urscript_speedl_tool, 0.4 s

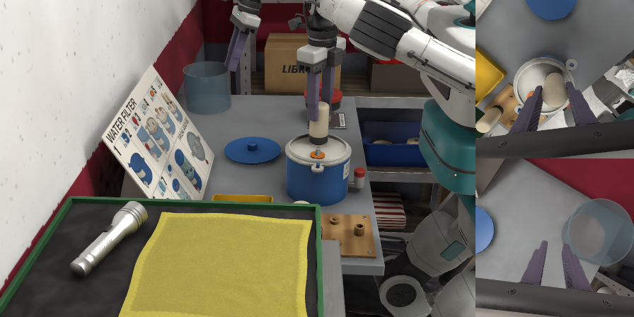R -38 590 1690, -33 94 -10, -28 0 96, 28. L 176 561 1261, 0 100 0, 66 0 75, 43. Base. Camera 1535, -1 47 88, 100 3 0

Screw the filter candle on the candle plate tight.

speedl(in_tool([0.000, 0.000, 0.000, 0.00, 0.00, 0.00]), a=5) # right
rq_move(199) # right
speedl(in_tool([0.000, 0.000, 0.003, 0.00, -0.01, 2.18]), a=5) # left
rq_move(179) # left
set_base([0.000, 0.000, 0.000])
